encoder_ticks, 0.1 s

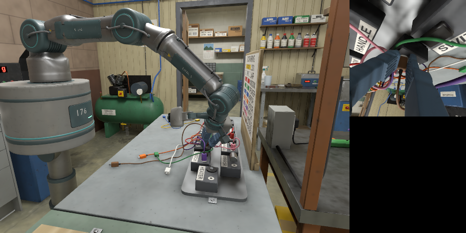R joints 8 83 49 30 73 -136, 673 28 923, -26 52 -81, -92 -40 4, 15. Torso joints 411. Base. Camera 735 -749 1237, -22 94 -25, 97 22 -2
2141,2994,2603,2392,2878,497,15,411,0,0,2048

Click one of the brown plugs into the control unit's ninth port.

2138,3005,2597,2389,2874,499,0,410,0,0,2048
